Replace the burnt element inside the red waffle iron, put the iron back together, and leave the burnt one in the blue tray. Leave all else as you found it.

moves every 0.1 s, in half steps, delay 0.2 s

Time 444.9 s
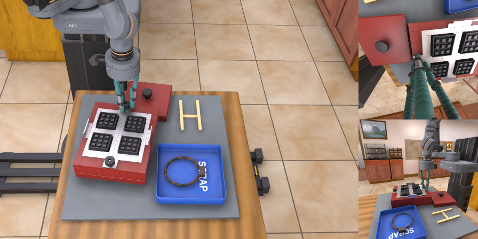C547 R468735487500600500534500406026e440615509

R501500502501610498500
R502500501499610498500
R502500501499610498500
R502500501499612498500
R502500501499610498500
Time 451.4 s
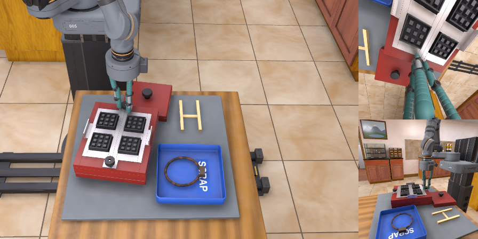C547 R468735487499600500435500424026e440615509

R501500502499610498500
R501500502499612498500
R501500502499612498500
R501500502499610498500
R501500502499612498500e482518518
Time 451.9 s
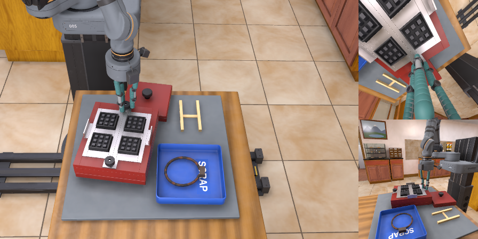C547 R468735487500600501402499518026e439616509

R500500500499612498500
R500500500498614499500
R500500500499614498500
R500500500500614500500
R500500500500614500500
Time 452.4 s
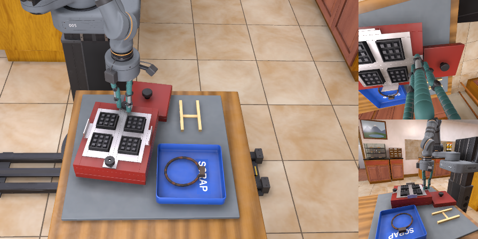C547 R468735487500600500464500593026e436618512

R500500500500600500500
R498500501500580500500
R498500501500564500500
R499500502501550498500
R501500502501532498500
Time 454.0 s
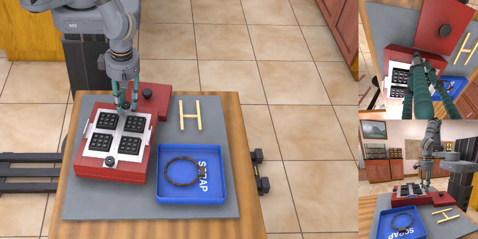C547 R468735487501600500561499579040e435619513

R503452503500498500500
R507436508501494502500
R518444528501484502500
R530468547500474500515
R538498560500468500500
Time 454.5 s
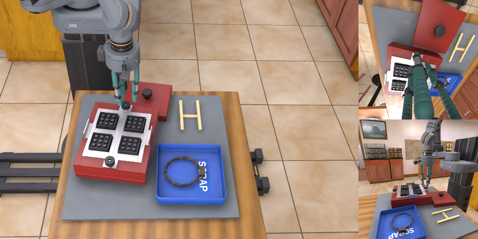C547 R469724489501600500558500581040e432613517

R539522564500466500500
R539534562500466500500
R538536560500466500500
R531542549500472500500
R523544535502480499500e528528511
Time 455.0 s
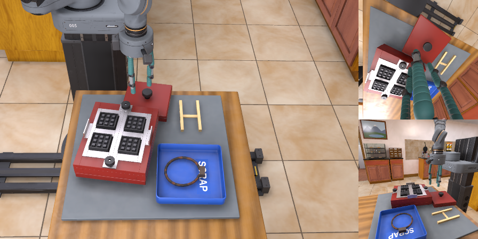C547 R479727505500600500531500595055e441614523

R511540518502490499500
R502530506
R500520500
R500512500
hold
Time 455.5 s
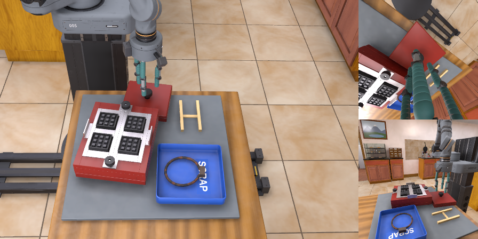C547 R483737511500600500519500598055e447620524

R500502500
hold
hold
R501508502
R501518502
R502524501
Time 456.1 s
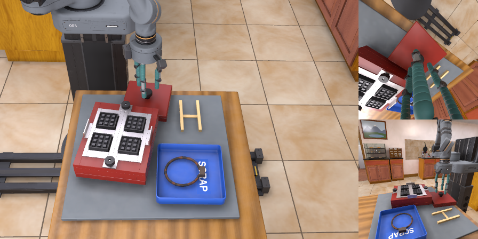C547 R484738511500600500519500598055e447620524

R502524499
R500518500
R500510500500500500470
R500506500
R500504500
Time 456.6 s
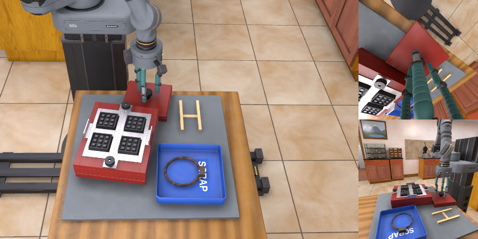C547 R484744511500600500519500598055e450624524

hold
hold
hold
hold
hold
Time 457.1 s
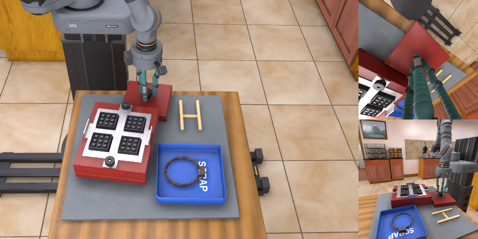C547 R484744512500600500519500598035e450624524

R500488500
R500470500
R500442500
R500416500
R502400499
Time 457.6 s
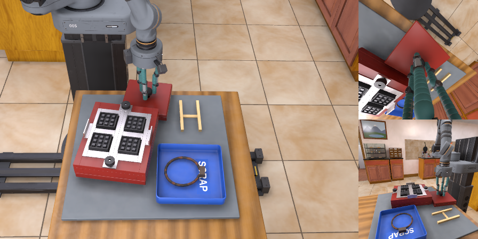C547 R484740511500600500519500598034e447620524

R499394496
R494396479
R486406460499500498500
R477430436498500499500
R469454413
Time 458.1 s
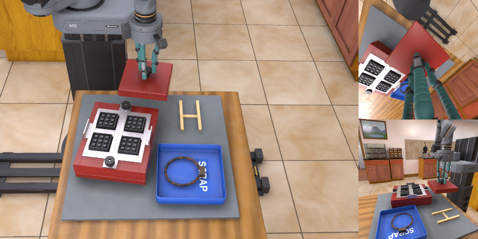C547 R483714509500600500519500598034e435607526

R465478402498500499500
R464494396
R462500398496500499500
R460502399
R463510402496502499500
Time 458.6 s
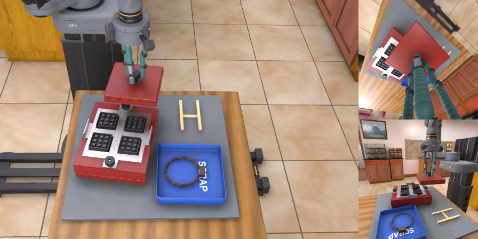C547 R474705484502600499519500598034e430607516

R467520408495502497500
R474540431
R484554459
R493548481e503532482
R499534496e502522493
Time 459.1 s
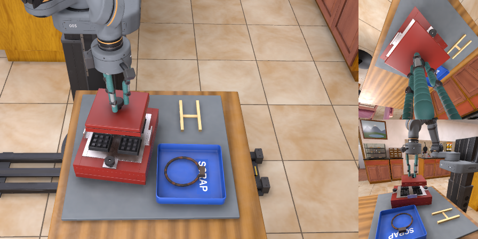C547 R465713461503600497519502598034e429614503

R501520502
R501510504
R501504502
hold
R500496500
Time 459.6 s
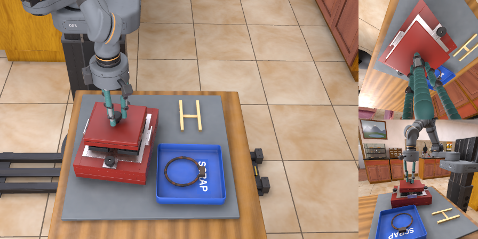C547 R465720460503600496519503598034e430618502

hold
hold
hold
R501502502
R502506501
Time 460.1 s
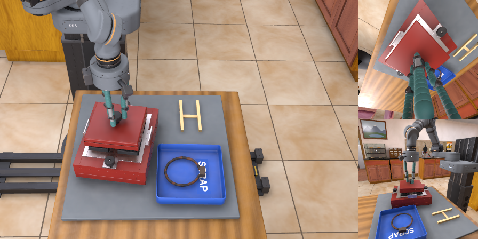C547 R465720460503600496519503598034e430618502

R503508497
R507508494
R503512497502498501500
R500514500506498505500
R500512500506500505500
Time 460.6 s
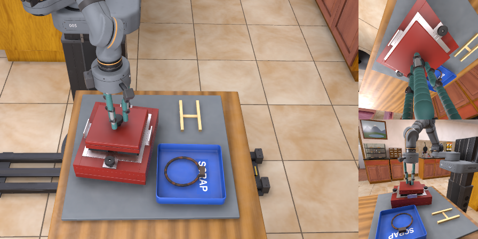C547 R466723459503600497519502598034e432620500

R501510498
hold
R498500501
hold
hold
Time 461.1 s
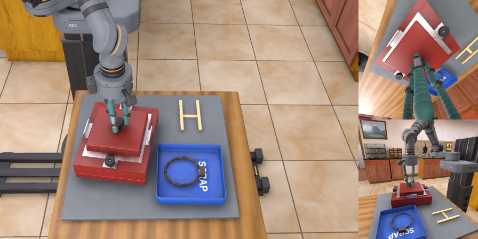C547 R466726459500600500519500598034e434622498

R498502501500500500521
hold
hold
hold
hold
hold
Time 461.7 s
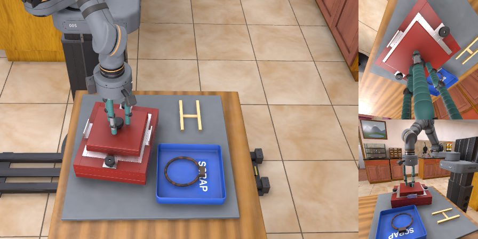C547 R465726459500600500519500598055e433622498

R502494499
R500482500
R501460504
R499434511
R499422532500500500534
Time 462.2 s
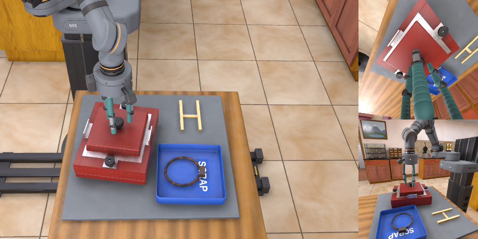C547 R466722459501600500519500598055e433619499

R497426561
R497436576
R497448576
R497462561
R498474542
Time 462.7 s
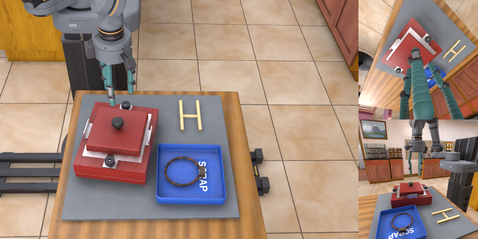C547 R465703474501600499519501598075e426607513

R499484525
R500490515
R500496508
R501498504
hold
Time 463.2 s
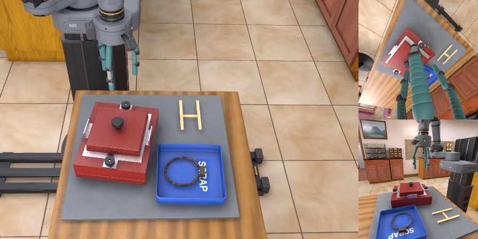C547 R464699481501600500519500598089e424604518

hold
hold
hold
hold
hold
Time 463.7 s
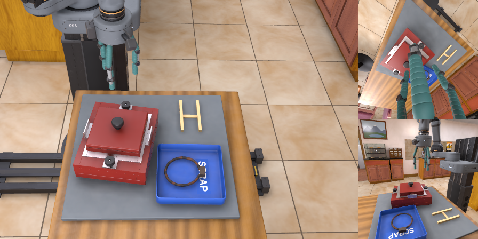C547 R465698481501600500519500598089e424604518

hold
hold
hold
hold
hold
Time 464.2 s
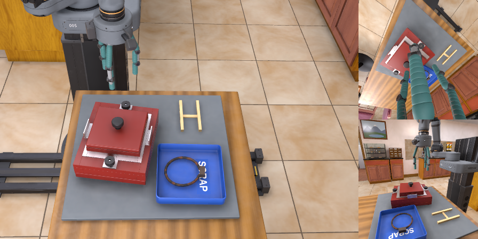C547 R465698481501600500519500598089e424604518

done
